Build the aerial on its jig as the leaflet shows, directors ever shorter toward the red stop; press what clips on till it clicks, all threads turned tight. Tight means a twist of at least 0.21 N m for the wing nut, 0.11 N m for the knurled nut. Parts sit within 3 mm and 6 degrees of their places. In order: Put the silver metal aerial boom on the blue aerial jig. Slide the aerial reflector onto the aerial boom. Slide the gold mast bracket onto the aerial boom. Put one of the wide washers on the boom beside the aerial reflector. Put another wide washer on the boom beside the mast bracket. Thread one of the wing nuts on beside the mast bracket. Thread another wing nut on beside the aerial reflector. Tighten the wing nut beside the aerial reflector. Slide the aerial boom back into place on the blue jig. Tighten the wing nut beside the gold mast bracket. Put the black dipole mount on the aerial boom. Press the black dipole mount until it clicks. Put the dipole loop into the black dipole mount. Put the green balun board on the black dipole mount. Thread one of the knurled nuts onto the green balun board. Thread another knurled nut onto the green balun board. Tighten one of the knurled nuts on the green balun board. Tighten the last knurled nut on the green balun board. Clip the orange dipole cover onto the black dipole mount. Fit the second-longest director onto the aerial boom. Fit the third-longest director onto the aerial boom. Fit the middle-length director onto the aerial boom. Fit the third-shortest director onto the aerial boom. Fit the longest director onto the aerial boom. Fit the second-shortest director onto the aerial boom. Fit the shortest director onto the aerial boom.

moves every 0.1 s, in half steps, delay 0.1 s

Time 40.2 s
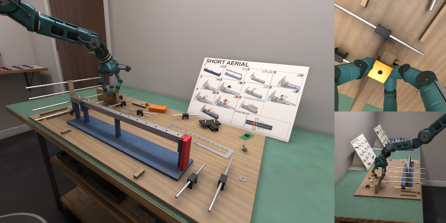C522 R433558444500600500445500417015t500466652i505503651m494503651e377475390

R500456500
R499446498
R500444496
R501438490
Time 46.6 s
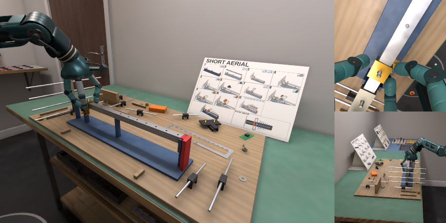C522 R429552385507600503444506417043t500454652i518511652m481511652e351496355

Rt500499500i511506500m489506500
Rt500503500
Rt500504501i501501501
Rt500504500
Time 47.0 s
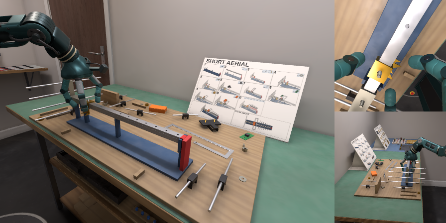C522 R429552385507600503444506417068t500452652i534520652m466519652e351496355

Rt500504500
Rt500504500
Rt500504500
Rt500505500
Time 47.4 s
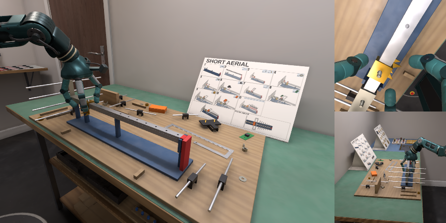C522 R429552385507600503444506417065t500456652i534520653m466520652e351496355

hold
hold
R500498500
R500488500
R500476500
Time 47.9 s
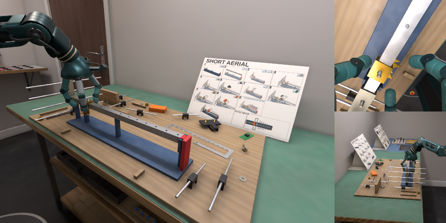C522 R429552385507600503444506417062t500460652i534520653m466520652e351496355

R500462500
R500456500
R500468500
hold
